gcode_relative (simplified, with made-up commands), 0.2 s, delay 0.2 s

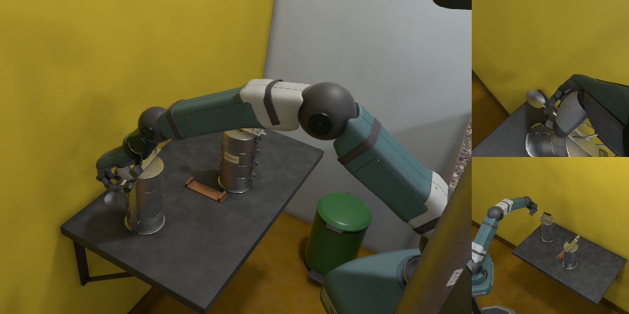R 487 566 218, -1 -7 -100, 58 81 -6, 0, tips 18 37 107, 19 52 108, 6 44 65. Base. Camera -357 584 964, 75 -27 -60, -27 -96 9

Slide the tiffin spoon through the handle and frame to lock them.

G91 G1 X8.6 Y-3.9 Z-0.1 A0.7 B-0.4 C-1.4 S0.0
